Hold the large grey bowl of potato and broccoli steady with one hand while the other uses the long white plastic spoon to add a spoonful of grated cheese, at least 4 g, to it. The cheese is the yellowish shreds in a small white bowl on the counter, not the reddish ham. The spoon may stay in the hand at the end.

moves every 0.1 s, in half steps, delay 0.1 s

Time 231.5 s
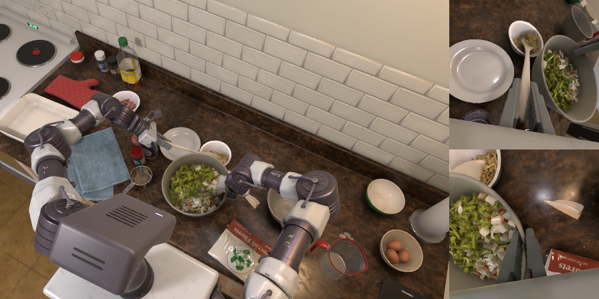C559 R523787376491596527597514481010e571684327 L470778416572569489515469406014e387711373

hold
hold
hold
hold
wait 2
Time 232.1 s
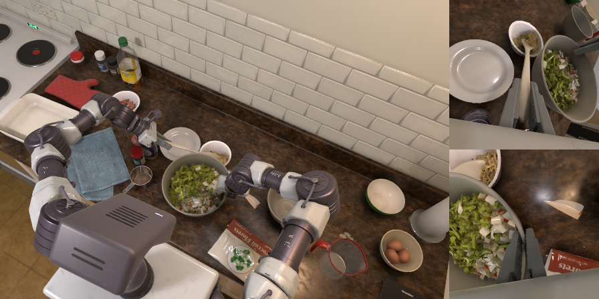C559 R523787376491596527597514481010e571684327 L470778416572569489515469406014e387711373

hold
hold
hold
hold
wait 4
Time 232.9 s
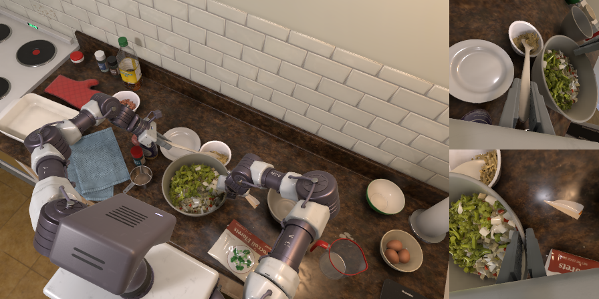C559 R523787376491596527597514481010e571684327 L470778416572569489515469406014e387711373

hold
hold
hold
hold
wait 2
